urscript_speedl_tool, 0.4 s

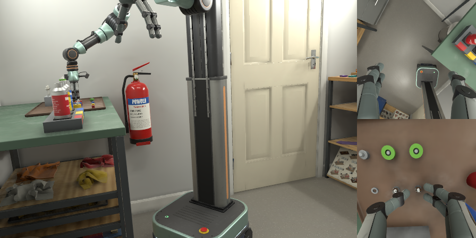R -571 166 1585, 0 100 0, 28 0 -96, 26, tips 0 -22 145, 12 22 146, -12 21 146. L -115 -77 841, 0 100 0, -78 0 62, 126, tips 0 75 145, 12 -74 147, -12 -74 147. Base. Camera 1058, -1 20 98, 100 6 0

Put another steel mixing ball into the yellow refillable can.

speedl(in_tool([0.000, -0.003, 0.022, 0.00, 0.00, 0.00]), a=5) # right
rq_move(212) # right
set_thumb([0.000, 0.008, -0.001]) # right
set_index([0.000, -0.005, -0.001]) # right
set_middle([0.000, -0.007, 0.000]) # right
speedl(in_tool([0.000, 0.000, 0.000, 0.00, 0.00, 0.00]), a=5) # left
rq_move(0) # left
set_thumb([0.000, 0.000, 0.000]) # left
set_index([0.000, 0.000, 0.000]) # left
set_middle([0.000, 0.000, 0.000]) # left
set_base([0.000, 0.000, 0.000])
